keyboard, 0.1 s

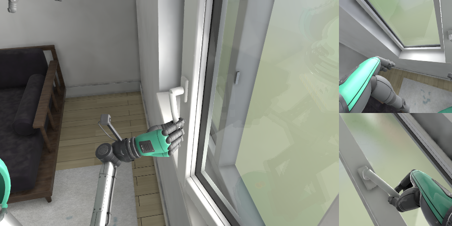R 40 469 565, 77 -5 64, 53 -50 -68, 0, tips 19 35 124, 18 46 124, 6 45 63, -10 41 56, -22 40 51. L -301 171 636, 0 100 0, -56 0 -83, 96, tips 15 12 123, 21 -106 124, 4 -106 125, -13 -107 122, -28 -104 102. Camera 1704, 1 61 79, 100 -1 0

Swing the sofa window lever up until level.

R> d2 r4 s3 k4 l2
